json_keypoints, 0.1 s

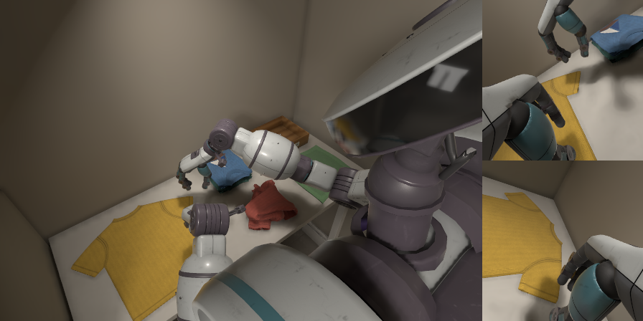R 702 -57 882, 0 0 -100, 64 77 -1, 40, tips 21 28 154, 30 88 154, 6 88 154. L 511 47 877, 0 1 -100, -100 0 0, 19, tips 22 -30 153, 23 -86 154, 9 -54 93. Base. Camera 1 269 1701, 58 -45 -68, -62 -78 -2
{"right": {"points": [702.1, -56.7, 1002.2, 682.6, -80.3, 882.4, 720.8, -34.3, 882.0], "thumb": [21.3, 27.9, 153.6], "index": [29.7, 88.0, 154.4], "middle": [5.9, 88.0, 154.5]}, "left": {"points": [511.2, 46.3, 997.4, 491.0, 47.0, 877.5, 530.3, 47.1, 877.3], "thumb": [21.7, -30.4, 153.2], "index": [22.7, -85.8, 154.4], "middle": [8.6, -54.4, 93.1]}, "base": [0.0, 0.0, 0.000]}

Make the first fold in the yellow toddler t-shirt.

{"right": {"points": [708.1, -37.9, 983.2, 690.4, -63.1, 863.4, 725.0, -14.0, 863.0], "thumb": [20.6, 27.2, 153.0], "index": [29.7, 88.2, 154.4], "middle": [5.9, 87.9, 154.5]}, "left": {"points": [500.3, 45.2, 979.4, 479.9, 45.6, 859.5, 519.5, 46.1, 859.3], "thumb": [21.8, -30.0, 153.3], "index": [22.6, -86.1, 154.5]}}
